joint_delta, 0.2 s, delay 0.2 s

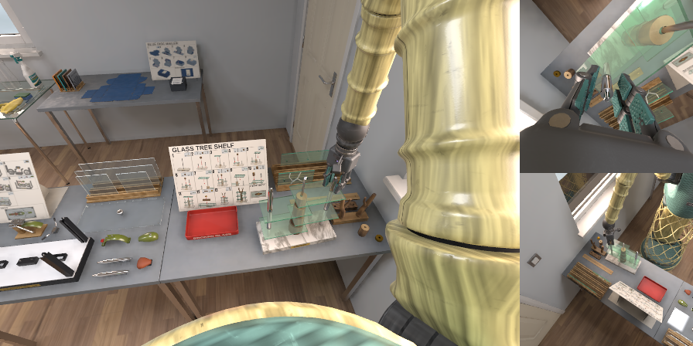R joints 140 13 -26 121 23 -20 19, 547 -490 282, 0 1 -100, 94 35 0, 34. Torso joints 810. Base. Head -23 45. Camera 126 -32 893, 65 -27 -71, -38 -92 0

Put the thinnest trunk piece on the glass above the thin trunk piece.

R559468470513489453503500 B500500500 E501500
